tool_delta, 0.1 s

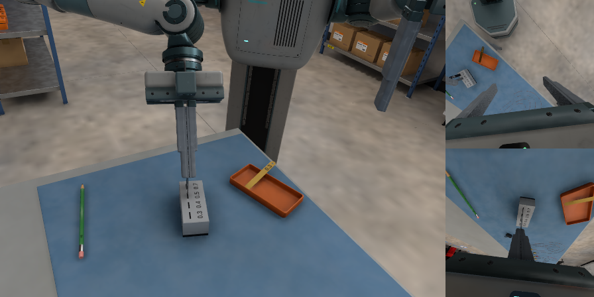R -30 369 437, 11 78 -62, 98 -1 17, 0. L 302 198 398, 0 100 0, 99 0 -14, 128. Camera 468, 4 59 81, 100 -8 0

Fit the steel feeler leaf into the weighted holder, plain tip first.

R502500503 L500500500500500500500
